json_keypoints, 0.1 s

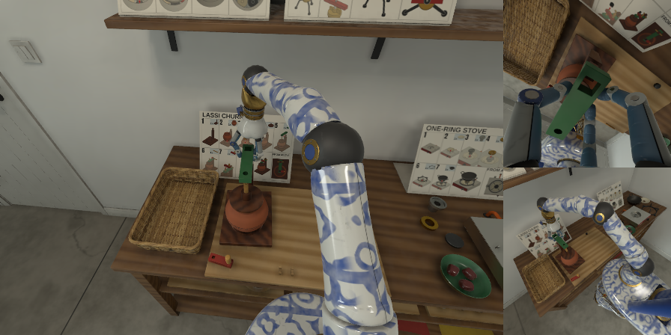R 598 216 297, -5 6 -100, 4 -100 -6, 35, tips 0 -33 147, 16 15 143, -15 15 143. Base. Camera 21 159 826, 70 7 -71, 9 -100 0
{"arm": {"points": [603.9, 209.4, 417.1, 597.3, 243.7, 299.1, 599.5, 189.0, 295.8], "thumb": [0.0, -33.2, 146.9], "index": [15.7, 15.2, 143.1], "middle": [-15.0, 15.0, 143.1]}, "base": [0.0, 0.0, 0.000]}

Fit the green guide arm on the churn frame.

{"arm": {"points": [604.2, 208.4, 402.8, 597.8, 235.6, 284.4, 599.4, 195.3, 281.9], "thumb": [0.0, -14.5, 140.6], "index": [9.0, 5.1, 139.2], "middle": [-8.6, 4.3, 138.4]}, "base": [0.3, 0.0, 0.000]}
